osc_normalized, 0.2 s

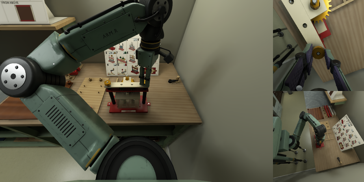R 551 -45 198, 0 0 -100, 89 -45 0, 27. Base. Head 0 48. Camera 235 0 475, 67 0 -74, 0 -100 0

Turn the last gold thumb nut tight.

[-0.002, -0.001, -0.001, 0.000, 0.000, -0.637, 0.74, 0.000, 0.000, 0.000, 0.000, 0.000]
